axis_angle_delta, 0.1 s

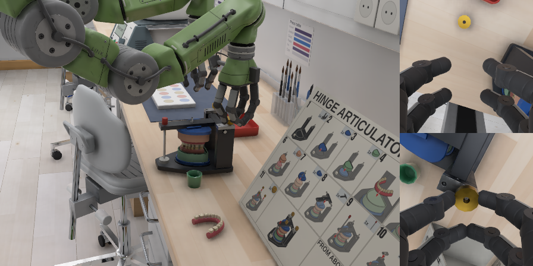R 524 -11 996, 0 0 -100, 89 45 0, 18, tips 19 -17 146, 18 18 146, -18 6 142, -18 -6 142. L 492 210 1016, 0 0 -100, 33 -94 0, 31, tips 18 24 147, 18 -23 147, -18 -23 147, -18 24 146. Base. Camera 150 -924 1396, 27 87 -41, 96 -28 4

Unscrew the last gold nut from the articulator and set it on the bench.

right position: 0.7 0.7 0.1; rotation: 0.02 0.00 1.00 29.7; gripper: 0.4; thumb: 0.0 1.5 -0.6; index: 0.0 -2.1 -0.8; middle: 0.0 -0.8 -0.3; ring: 0.0 0.8 -0.3
left position: 0.0 0.0 0.0; gripper: 3.1; thumb: 0.0 0.0 0.0; index: 0.0 -0.1 0.0; middle: 0.0 0.0 0.0; ring: 0.0 0.0 0.0
base: 0.0 0.0 0.0
